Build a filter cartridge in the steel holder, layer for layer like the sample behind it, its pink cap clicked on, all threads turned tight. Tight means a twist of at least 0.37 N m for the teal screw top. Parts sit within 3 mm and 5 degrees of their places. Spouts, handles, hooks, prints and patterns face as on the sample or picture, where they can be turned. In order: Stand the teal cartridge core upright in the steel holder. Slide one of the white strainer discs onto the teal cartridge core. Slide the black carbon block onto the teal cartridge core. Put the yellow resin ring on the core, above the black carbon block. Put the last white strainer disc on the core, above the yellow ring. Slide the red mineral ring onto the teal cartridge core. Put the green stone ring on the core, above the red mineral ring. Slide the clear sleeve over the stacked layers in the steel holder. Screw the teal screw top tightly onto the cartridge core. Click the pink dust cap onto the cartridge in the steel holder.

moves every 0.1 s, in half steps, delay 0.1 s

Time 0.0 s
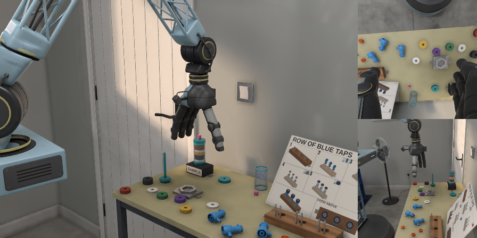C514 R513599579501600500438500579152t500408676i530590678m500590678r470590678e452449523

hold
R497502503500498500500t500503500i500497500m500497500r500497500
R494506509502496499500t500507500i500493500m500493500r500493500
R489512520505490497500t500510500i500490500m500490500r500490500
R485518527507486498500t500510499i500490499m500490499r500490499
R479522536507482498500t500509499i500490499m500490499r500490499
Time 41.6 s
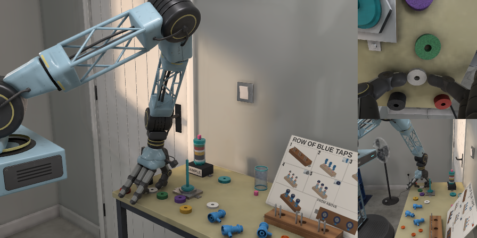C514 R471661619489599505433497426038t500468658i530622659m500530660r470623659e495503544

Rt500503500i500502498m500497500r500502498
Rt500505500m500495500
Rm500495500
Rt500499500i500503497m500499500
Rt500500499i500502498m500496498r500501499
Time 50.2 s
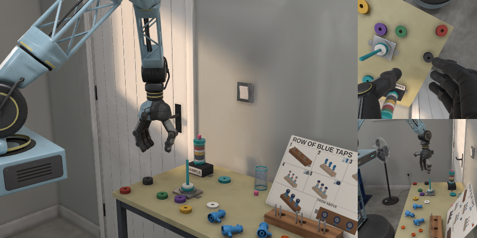C514 R473624634500600504409498541061t500454676i530538678m500538678r470538678e467471554

R468566521498496501500t500505500
R478566515498496501500t500502500i500501500
R483562510498496500500t500510498i500496499m500496499r500496499
R488554505498496500500t500501500i500501500m500501500r500501500
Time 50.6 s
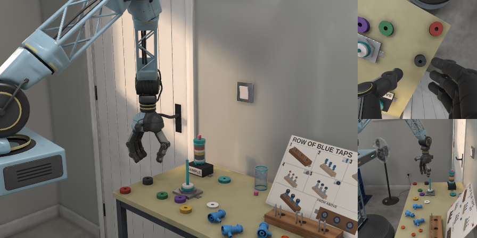C514 R468635638499600502408498539056t500457676i530537678m500537678r470537678e469477562

R493544504t500501500
R498534501t500498501
R500524502
R500512500
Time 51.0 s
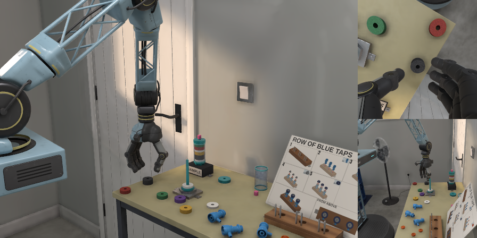C514 R466645639499600501407499537053t500460675i530537678m500537678r470537678e470483569

hold
hold
hold
hold
R500510500
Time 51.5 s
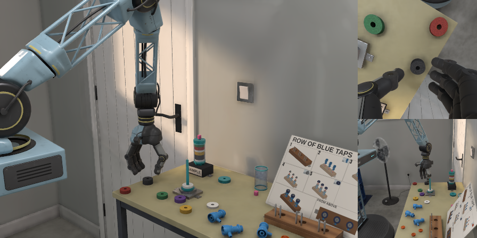C514 R466646639499600501407499537054t500460676i530537678m500537678r470537678e470484570

R500522500
R500534500
R500538500t500501500i500499500m500499500r500499500
R500534500t500504500i500496500m500497500r500497500
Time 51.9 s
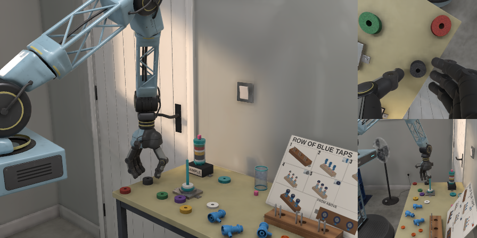C514 R466652639499600501407499537054t500460676i530537678m500537678r470537678e470488573

R500526500t500503500i500499500m500499500r500499500
R500512500t500501500
R500504498i500501500
Rt500503500i500498500m500498500r500498500
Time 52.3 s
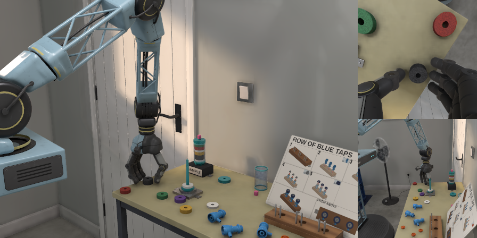C514 R466655639499600501407499537050t500462676i530536678m500536678r470536678e471490574

Rt500501500i500499500m500499500r500499500
Rt500504500i500496500m500496500r500496500
Rt500507500i500493500m500493500r500493500
Rt500510500i500490500m500490500r500490500
Rt500511500i500489500m500489500r500489500
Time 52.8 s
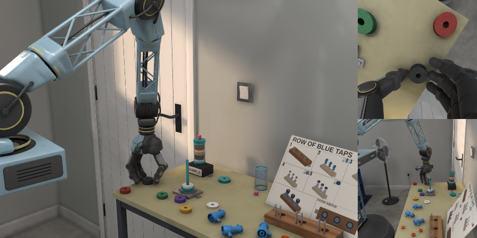C514 R466655639499600501407499537040t500467676i530531678m500531678r470531678e471490574

Rt500503500i500499500m500499500r500499500
Rt500504498i500500499m500498499r500500499
Rt500507497i500500499m500496498r500500499
hold
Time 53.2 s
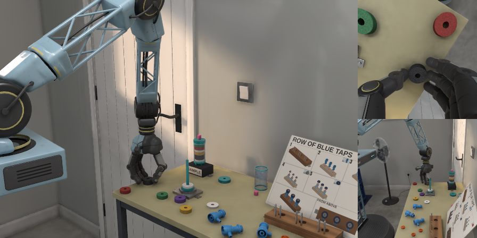C514 R466655639499600501407499537034t500472675i530526677m500529678r470526677e471490574

Rt500507499i500497500m500493499r500497500
Rt500506499m500492498
hold
Ri500498500m500490498r500498500
Rt500506499
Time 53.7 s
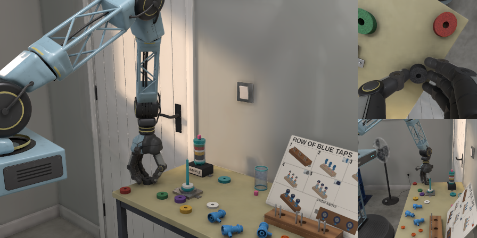C514 R466655639499600501407499537033t500473675i530523677m500529678r470523677e471490574

R500492500
R502478500500498500500e507490481
R507454496500494500500e509476463
R517430488500488500500t500507498i500499500m500489498r500499500e509460445
